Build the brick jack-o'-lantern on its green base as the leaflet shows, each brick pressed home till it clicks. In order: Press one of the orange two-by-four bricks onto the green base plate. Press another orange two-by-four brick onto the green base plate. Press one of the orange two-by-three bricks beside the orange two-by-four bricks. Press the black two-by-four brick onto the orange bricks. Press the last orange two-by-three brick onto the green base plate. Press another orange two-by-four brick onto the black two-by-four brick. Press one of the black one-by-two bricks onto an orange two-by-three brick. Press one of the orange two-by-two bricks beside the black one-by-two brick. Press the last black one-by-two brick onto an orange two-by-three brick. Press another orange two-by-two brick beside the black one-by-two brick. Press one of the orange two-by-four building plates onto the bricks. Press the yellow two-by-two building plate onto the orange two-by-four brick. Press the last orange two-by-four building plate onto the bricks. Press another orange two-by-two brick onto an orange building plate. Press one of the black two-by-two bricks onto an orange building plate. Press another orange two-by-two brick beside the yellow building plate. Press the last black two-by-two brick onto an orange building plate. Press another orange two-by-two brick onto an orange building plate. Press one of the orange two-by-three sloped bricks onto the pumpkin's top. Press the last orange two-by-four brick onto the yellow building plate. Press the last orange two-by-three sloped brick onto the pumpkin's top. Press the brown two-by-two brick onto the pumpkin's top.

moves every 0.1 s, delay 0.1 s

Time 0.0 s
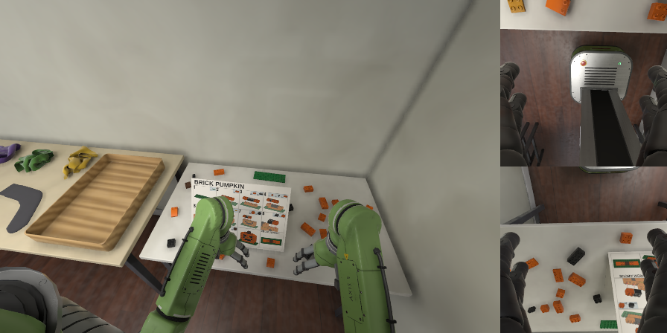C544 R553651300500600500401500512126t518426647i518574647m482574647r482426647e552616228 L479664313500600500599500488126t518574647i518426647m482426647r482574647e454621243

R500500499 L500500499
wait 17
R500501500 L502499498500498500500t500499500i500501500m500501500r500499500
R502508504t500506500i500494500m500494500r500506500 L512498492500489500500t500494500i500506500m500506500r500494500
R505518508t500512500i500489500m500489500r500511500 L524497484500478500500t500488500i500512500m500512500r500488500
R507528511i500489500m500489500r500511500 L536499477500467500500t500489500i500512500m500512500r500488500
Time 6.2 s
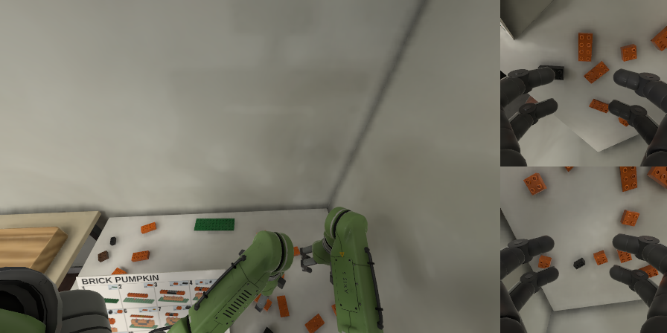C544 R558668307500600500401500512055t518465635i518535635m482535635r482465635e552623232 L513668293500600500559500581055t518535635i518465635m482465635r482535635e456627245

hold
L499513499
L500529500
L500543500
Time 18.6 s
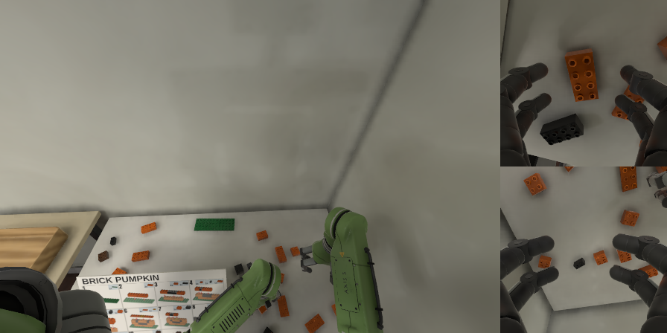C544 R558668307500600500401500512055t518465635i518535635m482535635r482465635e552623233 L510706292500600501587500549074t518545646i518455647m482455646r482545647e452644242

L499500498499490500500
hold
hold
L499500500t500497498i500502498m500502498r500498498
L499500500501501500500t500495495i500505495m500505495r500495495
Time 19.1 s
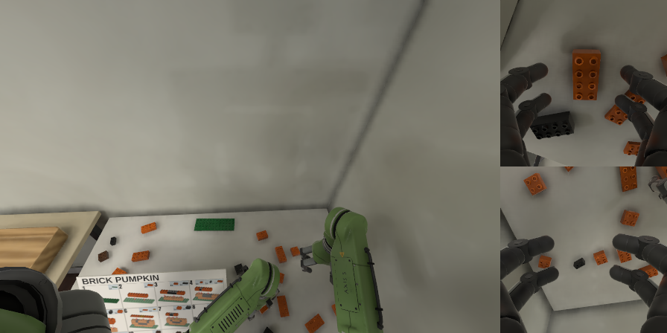C544 R558668307500600500401500512055t518465635i518535635m482535635r482465635e552623233 L510706292500600500580500560074t518545646i518455647m482455646r482545647e451644242

Lt500494493i500505493m500506493r500495494
L500500499500501500500t500495493i500504493m500505493r500495493
Lt500496494i500504493m500504493r500496493
Lt500496498i500502500m500502500r500498500
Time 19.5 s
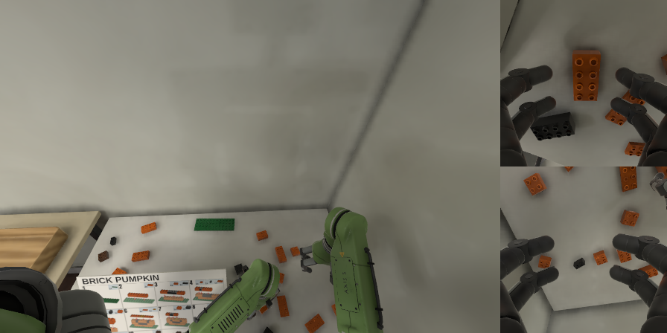C544 R558668307500600500401500512055t518465635i518535635m482535635r482465635e552623233 L510707292500600500580500559060t518538639i518462639m482462639r482538640e451644241

Lt500493501i500511499m500511499r500489499
Lt500500499i500501498m500501498r500499498
L499500499t500498501i500507497m500507497r500493497
L499500499500499500500t500493499i500513494m500513494r500487494
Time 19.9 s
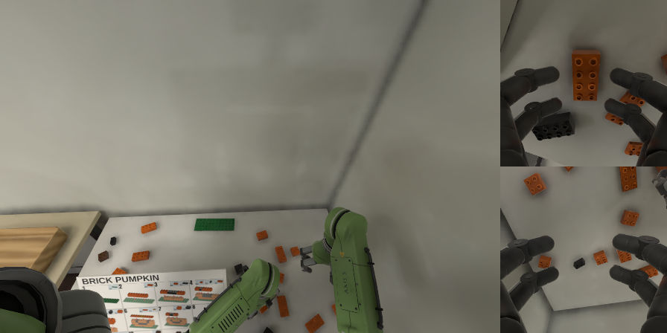C544 R558668307500600500401500512055t518465635i518535635m482535635r482465635e552623233 L510707292500600500580500559049t518533637i518468637m482469636r482532637e451644242

Lt500502498i500496499m500496499r500504499
Li500493500
Lm500489502
Lr500505500
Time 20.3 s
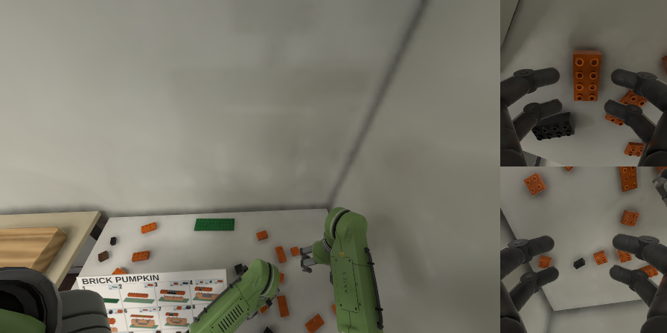C544 R558668307500600500401500512055t518465635i518535635m482535635r482465635e552623233 L509707292500600500580500560051t518535635i518467635m482468635r482533635e451644241

L500502499t500498498i500501496m500501496r500499496
L501516500t500490495i500508495m500508495r500492495
L502529501t500486496i500512496m500512496r500488496
L501523500t500490497i500511498m500511498r500489498
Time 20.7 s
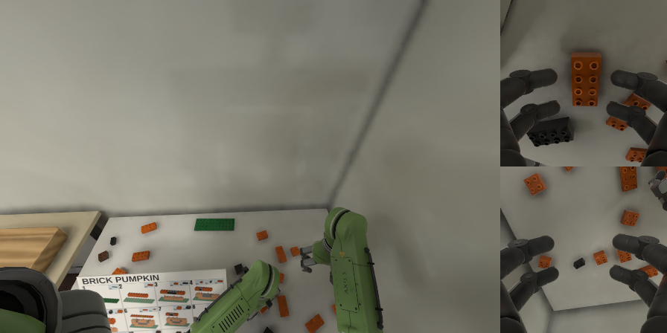C544 R558668308500600500401500512055t518465635i518535635m482535635r482465635e552623233 L510711292500600500580500560045t518530632i518469631m482470631r482531632e451645242

L500511500i500511500m500511500r500489500
L500503500t500498500i500505500m500505500r500495500
Lt500498500i500500499m500500499r500500499
Lt500492498i500507496m500508496r500492496
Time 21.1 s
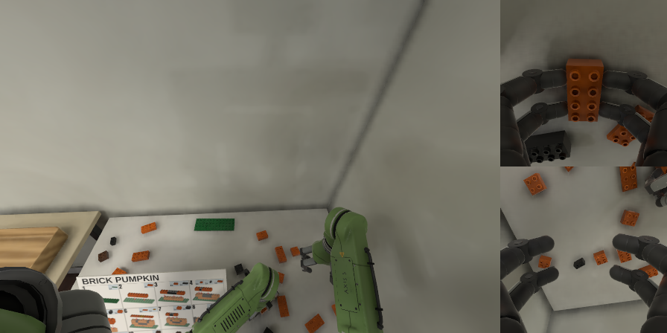C544 R558668308500600500401500512055t518465635i518535635m482535635r482465635e552623233 L510716292500600500580500560029t518523631i518478631m482478631r482522631e452646242

L500500499t500487494i500516491m500516491r500484491
L500494499t500485492i500522488m500521488r500478488
L499484502500499500500r500480489
L497461518500495500500m500520490
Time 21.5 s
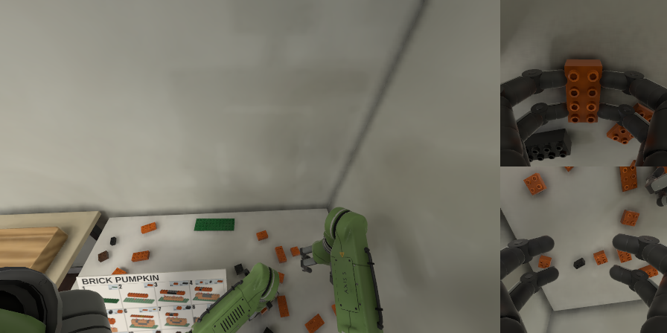C544 R558668307500600500401500512055t518465635i518535635m482535635r482465635e552623233 L510714292500600500580500560026t518520630i518478630m482479629r482521630e452645242

L496441534500490500500
L494439543500487500500i500521489
L492448546500486501500
L488456549500486501500
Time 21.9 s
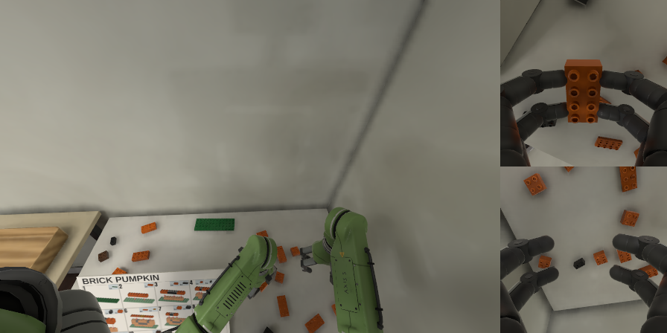C544 R558668308500600500401500512055t518465635i518535635m482535635r482465635e552623233 L508692307501600500570499571026t518520630i518478630m482479629r482521630e457642247

L485461551500485501500
L481469554500483501500
L477478557500482500500
L472491557500481500500
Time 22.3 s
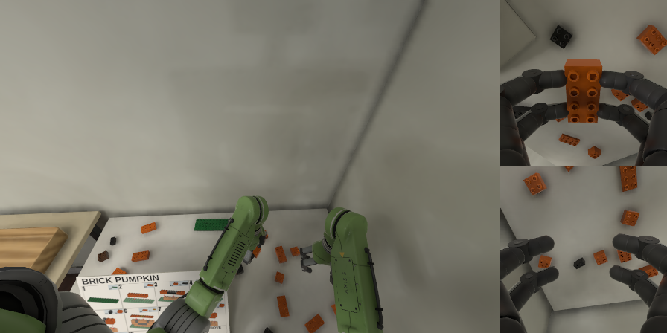C544 R558668307500600500401500512055t518465635i518535635m482535635r482465635e552623233 L501678329500600500552500586026t518520630i518478630m482479629r482521630e464636261

L468503555501481501500
L465516551501482501500
L464525547501483500500
L464533542502484500500
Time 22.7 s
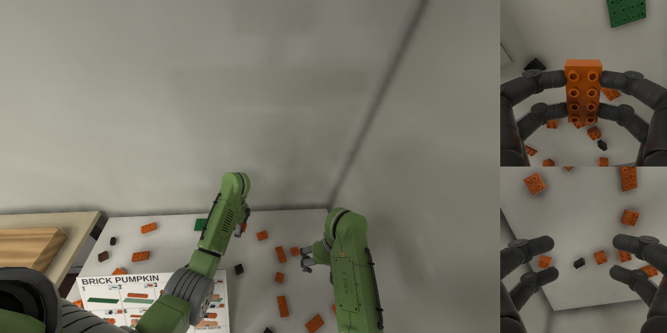C544 R558668307500600500401500512055t518465635i518535635m482535635r482465635e552623232 L487681352500600498527501596026t518520630i518478630m482479629r482521630e465633278

L464539538502485500500
L466545532502486500500
L469548527502488500500
L476544520502491500500
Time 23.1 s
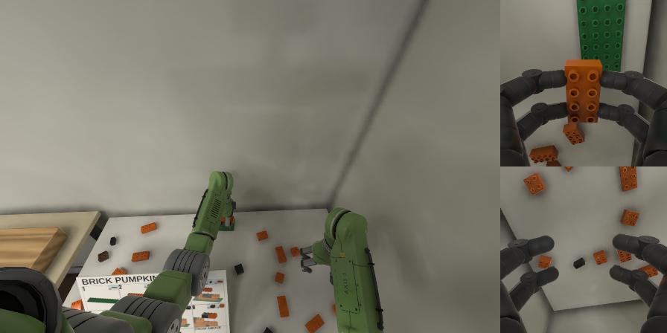C544 R558668307500600500401500512055t518465635i518535635m482535635r482465635e552623232 L472698367500600498506502600026t518520630i518478630m482479629r482521630e462632290

L484536513502494500500
L492523505
L498511500502499500500
hold
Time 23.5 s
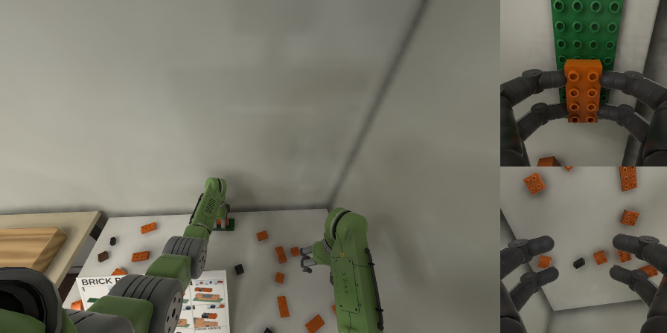C544 R558668307500600500401500512055t518465635i518535635m482535635r482465635e552623232 L466711372500600499499501600026t518520630i518478630m482479629r482521630e459629298

Lt500486491r500481490
hold
hold
hold
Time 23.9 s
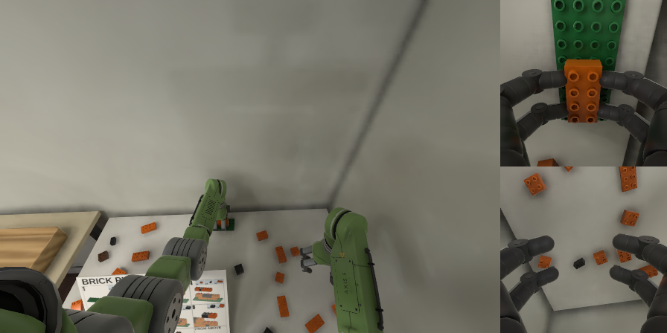C544 R558668307500600500401500512055t518465635i518535635m482535635r482465635e552623232 L466712372500600500499500600026t518520630i518478630m482479629r482521630e459630298

hold
L499501500501501501500
L498503501
L498503501500501500500
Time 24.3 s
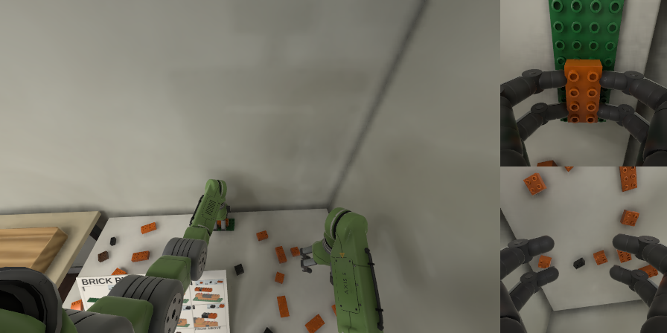C544 R558668307500600500401500512055t518465635i518535635m482535635r482465635e552623232 L466712372500600500499500600026t518520630i518478630m482479629r482521630e459630297

hold
L500502499
L500504499
L500511498
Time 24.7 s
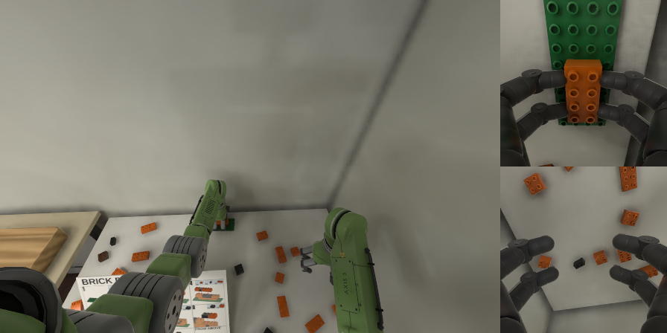C544 R558668307500600500401500512055t518465635i518535635m482535635r482465635e552623232 L465713373500600500500500600026t518520630i518478630m482479629r482520630e459629299

L499518497
L499519496t500487494i500521490
hold
hold
